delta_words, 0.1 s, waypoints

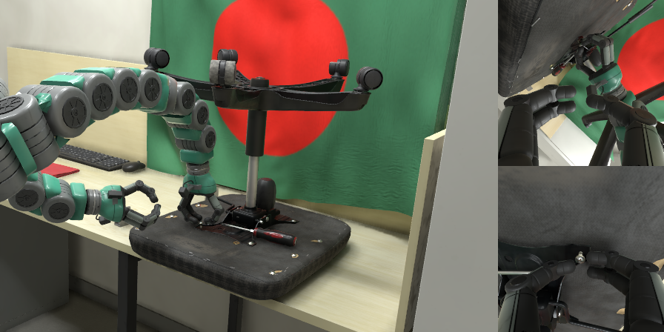R -89 514 1366, 11 99 9, -90 7 43, 14, tips 0 -16 129, 12 15 130, -12 15 131. L -192 434 1261, 89 13 44, -27 -63 73, 12, tips 0 15 129, 12 -14 130, -12 -14 130. Camera 591, 2 25 97, 100 -7 0

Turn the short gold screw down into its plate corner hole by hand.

R left 5 down 1 tipnear 5 ccw 44 tipright 4 open 1t500500500i500500500m500500500 L right 0 tipaway 0 close 1t500500500i500501500m500500500
